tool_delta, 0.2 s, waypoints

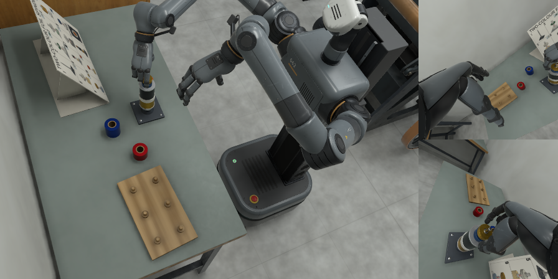R -79 1068 854, 0 100 0, -13 0 -99, 30, tips 16 14 123, 26 77 125, 6 44 75, -13 40 67. L 92 822 641, 0 100 0, 91 0 41, 96, tips 17 13 122, 29 -106 123, 6 -107 125, -18 -107 121. Base. Camera 2058, 12 86 50, 99 -14 0

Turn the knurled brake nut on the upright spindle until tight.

R501503501500500446500t501499500i500500500m500500500r500500499 L500499500 B500500500
